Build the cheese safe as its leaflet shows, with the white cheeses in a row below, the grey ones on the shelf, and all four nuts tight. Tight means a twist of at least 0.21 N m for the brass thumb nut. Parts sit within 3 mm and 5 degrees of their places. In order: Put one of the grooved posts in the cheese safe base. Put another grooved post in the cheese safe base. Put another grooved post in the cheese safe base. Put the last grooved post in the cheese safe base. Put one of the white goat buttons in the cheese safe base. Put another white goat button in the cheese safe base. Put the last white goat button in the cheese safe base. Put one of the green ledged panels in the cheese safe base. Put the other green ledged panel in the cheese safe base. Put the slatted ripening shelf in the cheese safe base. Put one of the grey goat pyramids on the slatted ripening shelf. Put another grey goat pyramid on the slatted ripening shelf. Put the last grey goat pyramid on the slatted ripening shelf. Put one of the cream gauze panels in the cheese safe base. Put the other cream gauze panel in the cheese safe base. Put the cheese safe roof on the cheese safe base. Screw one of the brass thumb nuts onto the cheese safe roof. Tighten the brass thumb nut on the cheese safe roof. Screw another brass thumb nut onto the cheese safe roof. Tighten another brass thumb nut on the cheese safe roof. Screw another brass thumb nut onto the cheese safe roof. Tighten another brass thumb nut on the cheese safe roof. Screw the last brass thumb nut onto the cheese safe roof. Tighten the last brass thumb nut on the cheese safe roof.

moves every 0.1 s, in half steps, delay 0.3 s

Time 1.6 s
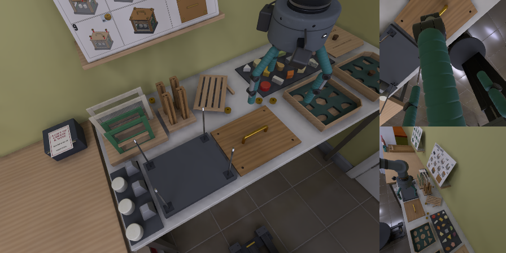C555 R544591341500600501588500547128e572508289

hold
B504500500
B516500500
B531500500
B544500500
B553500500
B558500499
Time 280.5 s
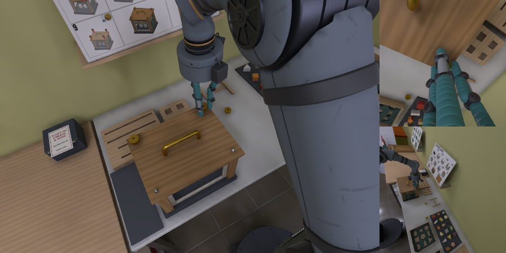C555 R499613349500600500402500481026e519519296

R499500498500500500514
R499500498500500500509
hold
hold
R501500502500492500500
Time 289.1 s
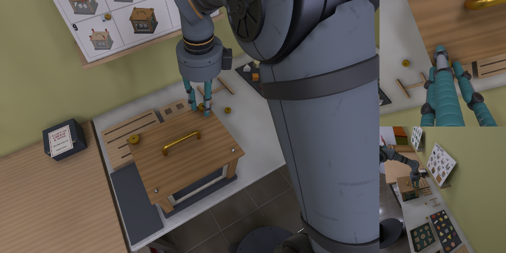C555 R499612349500600500453501412035e519518296

R500500500499384503500
R500500500498386501500
R501500502500384500500e499496503
R500500500500384500500
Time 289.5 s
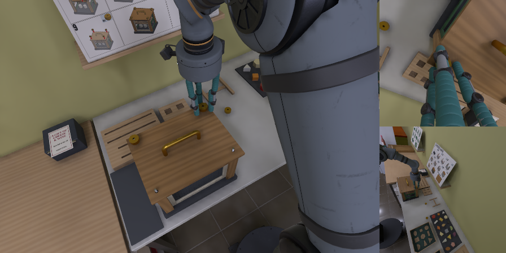C555 R499612349501600501538500408035e519516297

R501500497498384501500
R502500499498386501500
R501500502498386501500
R498500501500386500500e499498503
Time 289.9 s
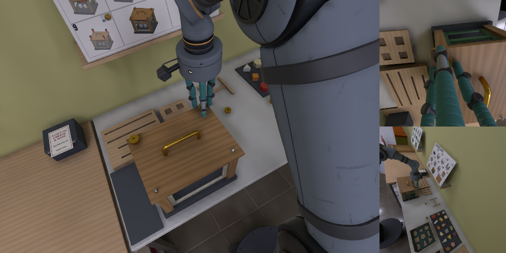C555 R499612349500600501595500469035e519515298

R500500500500386500500
R499500498498384501500
R500500500498384501500
R501500502500386500500
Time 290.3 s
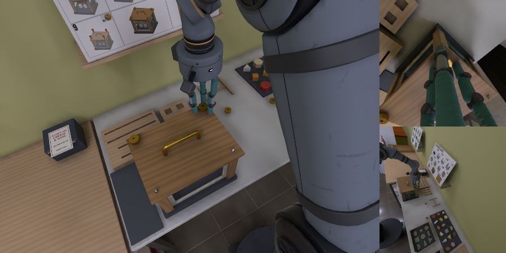C555 R499612349500600500586500551035e519513299

R500500500500384500500
R500500500498384501500e502498506
R500500500498384501500
R502500499500384500500
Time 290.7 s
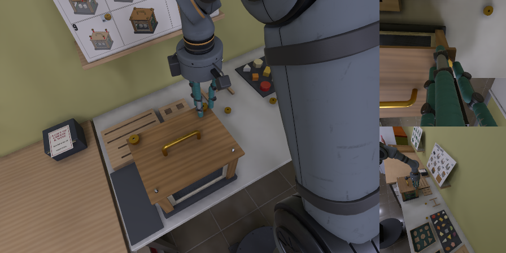C555 R499612349500600501517499599035e520511300

R500500500500384500500
R500500500500384500500
R500500500500384500500
R500500500498410501500
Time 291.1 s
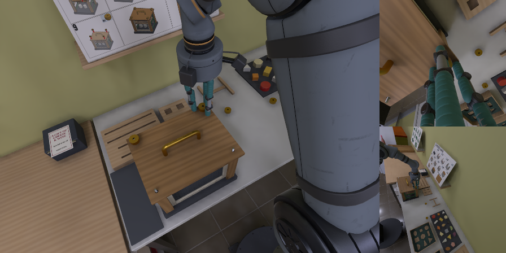C555 R499612348500600500435500576035e520510301

R500500500498456501500
hold
hold
R500500500500508500466
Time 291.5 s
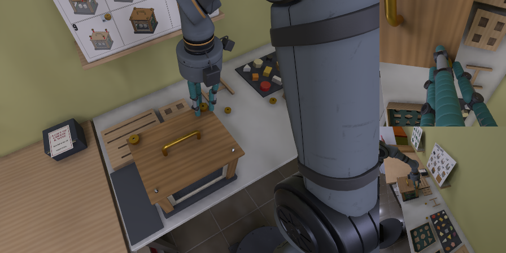C555 R499612348500600500400500507035e521509302

R500500500500516500500
R500500500500534500500e495506492
R500500500500554500500
R500500500502580499500
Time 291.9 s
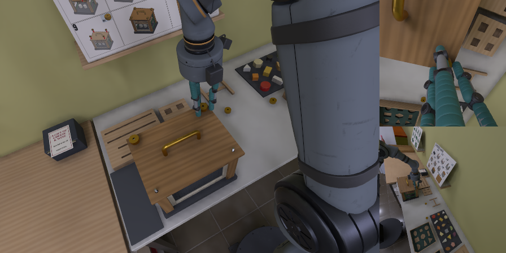C555 R499612348500600500400500504034e522509303

R500500500502600499500
R500500500500608500500
R500500500500610500500
R500500500499610498500
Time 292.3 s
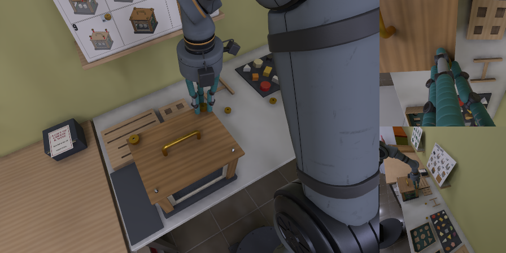C555 R499612349500600500409500542026e521510301

R499500498499612498500
R501500497500612500500
R499500498500610500500e496512491
R499500498500610500500
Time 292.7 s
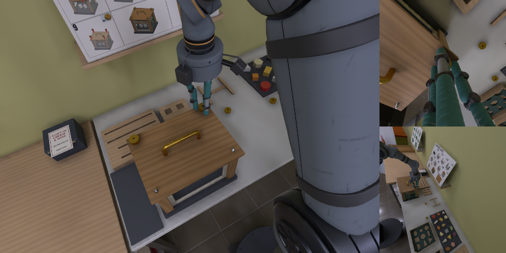C555 R499612349500600500469500595026e520511301

R499500498500610500500
R499500498499610498500
R499500498499612498500
R499500498500610500500
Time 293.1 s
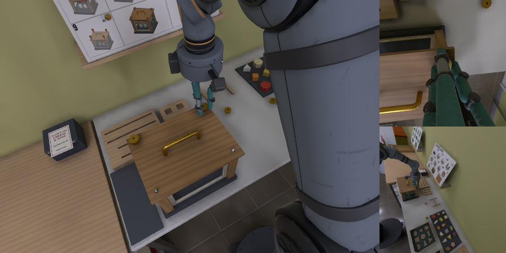C555 R499612349500600500549500587026e520513299

R499500498500608500500
R499500498500608500500
R499500498500610500500
R497500499500610500500e498510494
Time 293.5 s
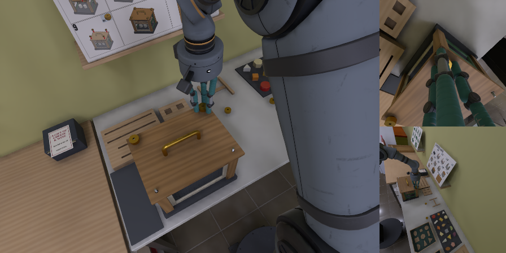C555 R500612349500600500597500523026e519514299

R497500499499610498500
R497500499499612498500
R497500499502612499500
R497500499502610499500
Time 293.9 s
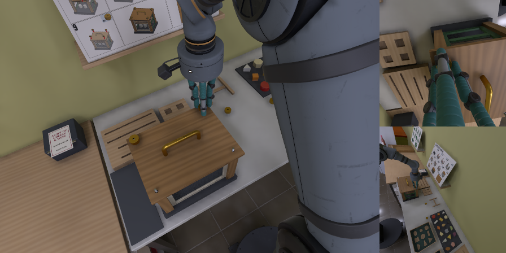C555 R500613349500600500584500445026e519515298

R497500499500610500500
R497500499500610500500e500512493
R497500499499610498500
R497500499499612498500
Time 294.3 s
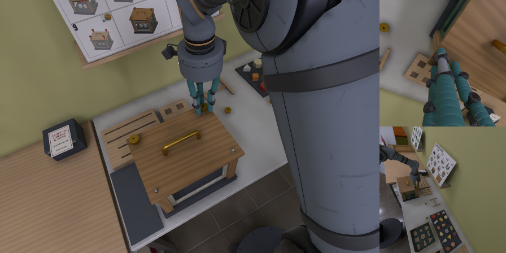C555 R500613349500600500516500401026e519517297

R498500501500612500500
R498500501500610500500
R498500501500604500500
R498500501500564500500
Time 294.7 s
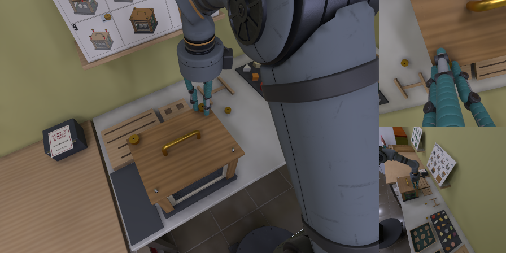C555 R500613348500600500438500422026e519519296

R498500501500524500500
hold
hold
R500500500499498498515
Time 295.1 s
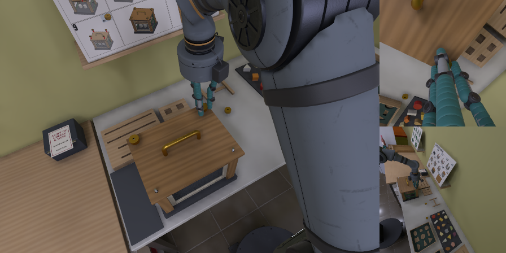C555 R499613349499600500402500479026e519520296

R500500500499498498509
R500500500500500500500
R500500500
R500498500500492500500
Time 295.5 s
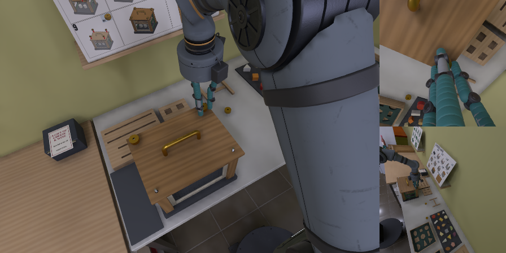C555 R499613349500600500402500481026e519520296

R500500500500452500500
R500500500500408500500e498500501
R500500500500388500500
R502500499500384500500
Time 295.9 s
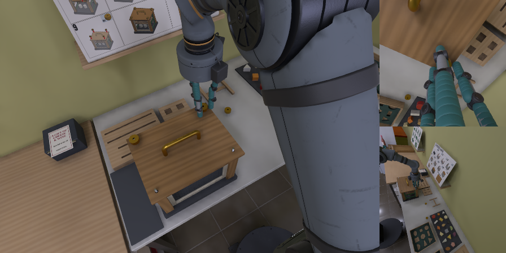C555 R499612348500600500402500478035e519520296

R500500500500384500500
R498500501498382501500
R500500500498384501500
R500500500499384503500
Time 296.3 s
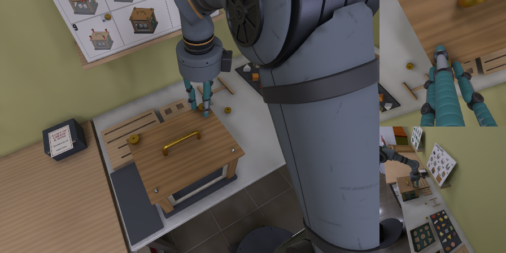C555 R499612348500600500444500417035e519519296

R500500500501384502500e501496502
R500500500500384500500
R500500500500384500500
R501500502498382501500
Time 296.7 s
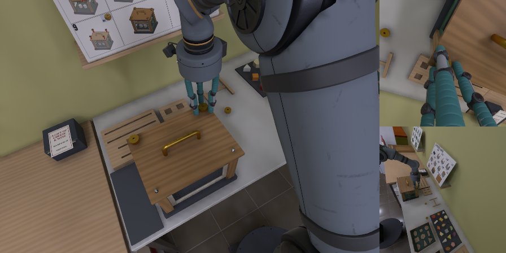C555 R499613349500600500527500404035e519516297

R503500501498384501500
R502500499498384501500
R499500498500384500500e500496500
R500500500500386500500
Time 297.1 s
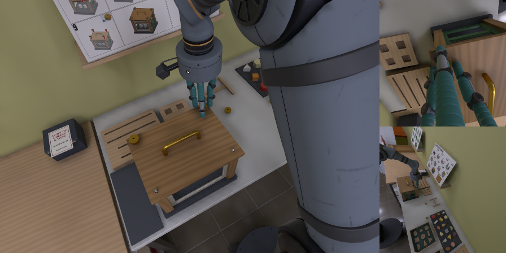C555 R499613349500600500591500459035e519515298

R500500500498386501500
R500500500498386501500
R501500502498384501500
R500500500500384500500
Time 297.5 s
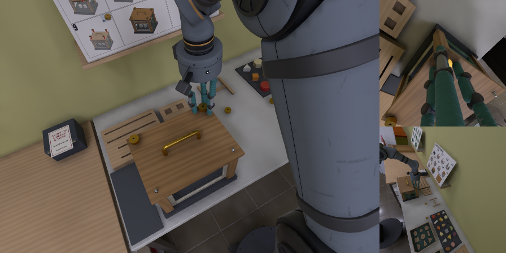C555 R499613348500600501591499542035e519513298

R500500500500384500500e501496502
R500500500500384500500
R499500498498384501500
R500500500498384501500
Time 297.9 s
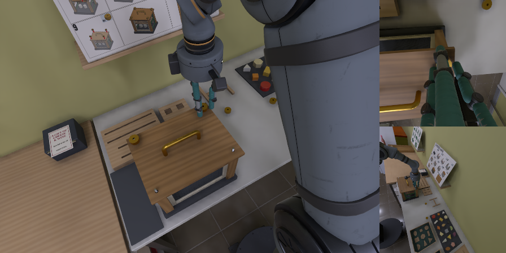C555 R499613349500600500527500596035e520511300

R501500502500384500500
R500500500500384500500
R499500498500384500500e501498502
R500500500500392500500
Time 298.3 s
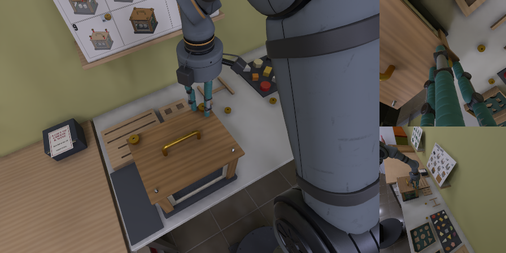C555 R499613349500600500444500583035e520510301

R502500499500432500500
R501500502500476500500
R500500500
hold
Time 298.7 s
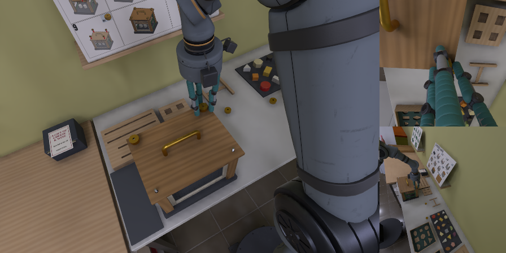C555 R499613348500600501401500513035e521509302

hold
hold
R500500500498506501466
R500500500500516500500
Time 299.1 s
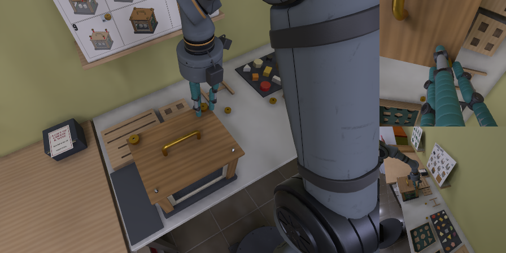C555 R499613348500600501400500502035e521509302

R501500502500534500500
R501500497500554500500
R499500498500578500500
R499500498500600500500
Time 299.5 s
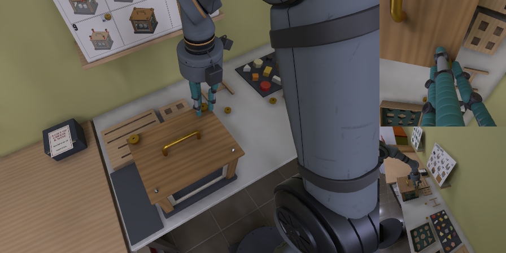C555 R499612349500600501400500507028e521509302

R499500498500610500500
R499500498500610500500
R499500498500610500500e493512493
R499500498500612500500
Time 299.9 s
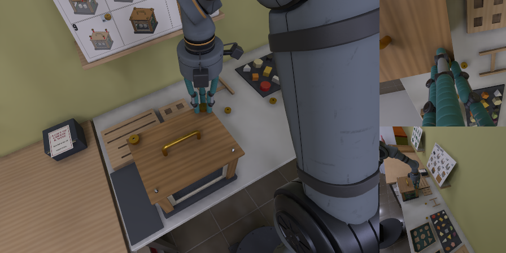C555 R499613349500600501419500559026e521510301

R499500498500610500500
R497500499500612500500
R497500499499612498500
R497500499499610498500
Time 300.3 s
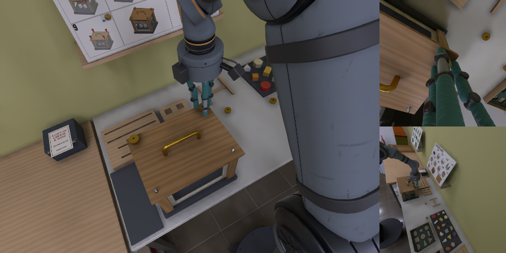C555 R500613349500600501489499599026e520512300

R497500499500610500500
R497500499500610500500
R497500499500610500500
R497500499502608499500e496512491
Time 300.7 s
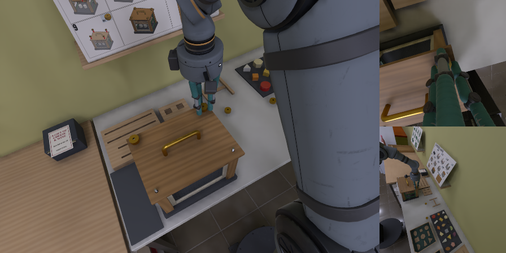C555 R500613349500600500566500575026e519513299

R497500499502608499500
R498500501502610499500
R498500501500610500500
R498500501500610500500
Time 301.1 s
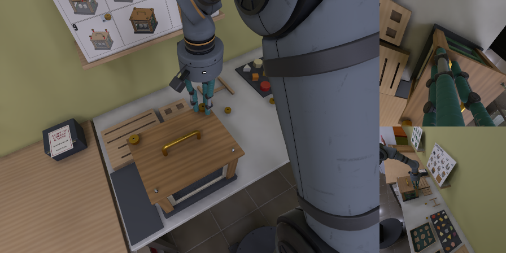C555 R500613349500600500600500503026e519514298

R498500501502612499500
R500500500502612499500
R500500500500610500500
R500500500499610498500e500512493
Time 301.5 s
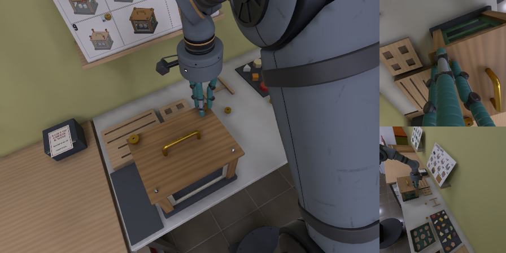C555 R499613349500600500571500429026e519516298

R500500500499610498500
R500500500501612497500
R499500498501612497500
R499500498500612500500
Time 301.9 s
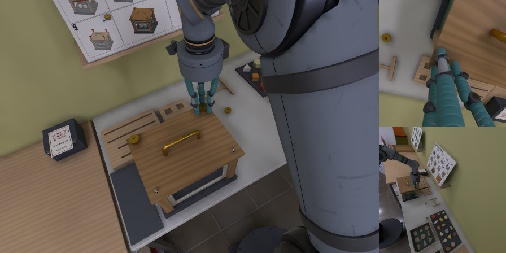C555 R499613349500600500495500400026e519517297

R499500498500610500500
R499500498500602500500
R499500498500564500500
R499500498500524500500
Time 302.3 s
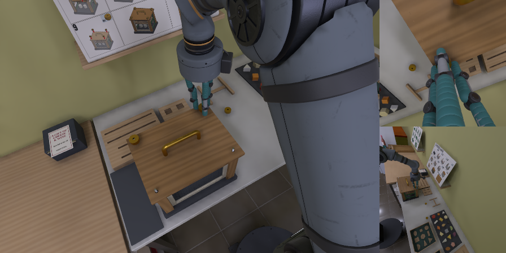C555 R499613349500600500423500436026e519519296

hold
hold
R499500498499500498515
R499500498499500498508
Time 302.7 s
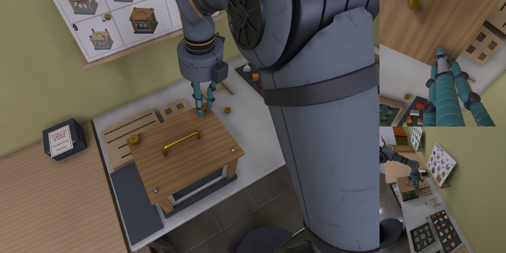C555 R499613349500600500402500480026e519520296

hold
hold
R501500502501492502500
R501500502501452502500e502504496
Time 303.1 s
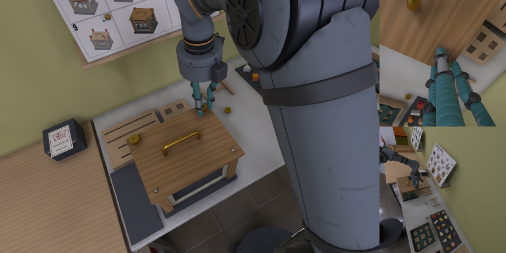C555 R499613349500600500402500481030e519520296

R500500500500412500500
R499500498500392500500
R500500500500386500500
R501500502500386500500
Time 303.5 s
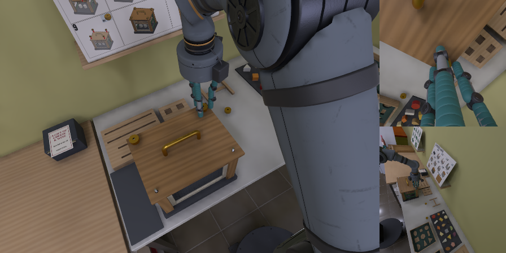C555 R499613349500600500406500466034e519520296

R501500502500386500500
R500500500498388501500
R500500500498388501500
R500500500498388501500
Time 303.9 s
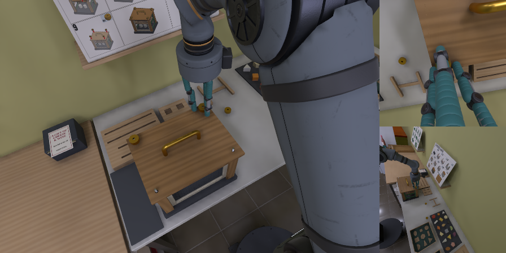C555 R499613349500600501461501408034e519518296

R500500500500388500500e501496497
R500500500501386502500
R501500497498388501500
R500500500498388501500
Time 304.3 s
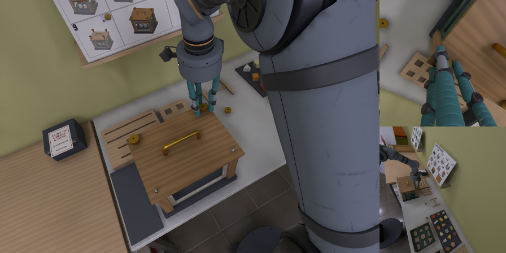C555 R499613349500600500542500409034e519516298

R501500502500394500500
R501500502500434500500
R499500498500476500500
hold
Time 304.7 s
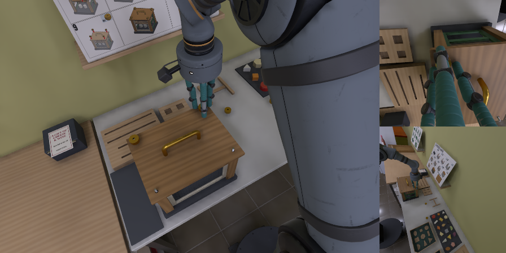C555 R499613348500600500596500472034e519515298

hold
R500500500498508501466
R500500500498516501500
R500500500500534500500
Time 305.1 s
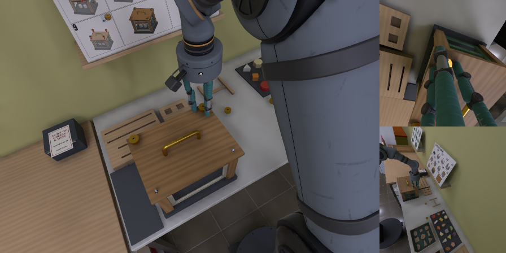C555 R499613348500600501600500502034e519514298

R500500500502552499500
R499500498500570500500
R499500498500580500500e498512494
R499500498500584500500
